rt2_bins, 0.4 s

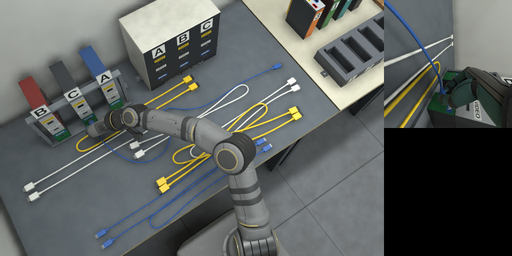R 643 199 48, 65 7 -76, 0 100 9, 4, tips 15 28 104, 14 50 106, 6 38 52. Base. Camera 87 182 1127, 32 -21 -92, -56 -83 0

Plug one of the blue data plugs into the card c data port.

0 128 127 128 128 128 128 255 129 134 123 129 122 123 128 128 128 128 128 128
